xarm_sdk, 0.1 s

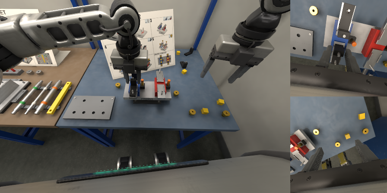R 345 -284 186, 0 0 -100, -39 -92 0, 82. L 403 12 138, 3 0 -100, -14 -99 -1, 34. Base. Head -6 54. Camera 112 -7 427, 58 -6 -81, -10 -100 0
right.set_servo_cartesian([345.4, -284.3, 186.3, 179.9, -0.3, -23.2])
right.set_gripper_position(633)
left.set_servo_cartesian([403.4, 12.0, 138.3, -179.5, -1.8, -8.0])
left.set_gripper_position(263)
base.move(0.0, 0.0, 0.0)
head.move(-5.7, 54.4)

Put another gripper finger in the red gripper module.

right.set_servo_cartesian([371.4, -287.8, 193.1, 180.7, -1.4, -38.7])
right.set_gripper_position(370)
left.set_servo_cartesian([402.3, 17.9, 175.6, -179.6, -1.9, -7.5])
base.move(-0.1, 0.0, 0.0)
head.move(-5.7, 54.2)
